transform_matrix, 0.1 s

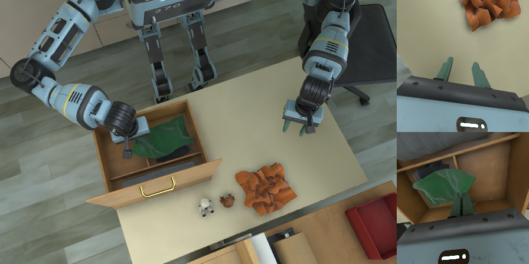R 489 -289 909, 0 9 -100, -5 -100 -9, 3. L 635 206 912, 19 -12 -97, -58 -82 -1, 46. Base. Camera 902 -242 2017, -31 13 -94, 35 94 1
right matrix: 0.999 -0.051 0.004 0.489 -0.051 -0.995 0.085 -0.289 0.000 -0.085 -0.996 0.909; gripper: 0.003
left matrix: 0.792 -0.579 0.194 0.635 -0.566 -0.815 -0.123 0.206 0.229 -0.012 -0.973 0.912; gripper: 0.046
base: 0.000 0.000 0.000

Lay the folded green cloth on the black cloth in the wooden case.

right matrix: 0.999 -0.051 0.000 0.487 -0.051 -0.998 0.027 -0.270 -0.001 -0.027 -1.000 0.917
left matrix: 0.792 -0.579 0.194 0.635 -0.566 -0.815 -0.124 0.206 0.229 -0.012 -0.973 0.912
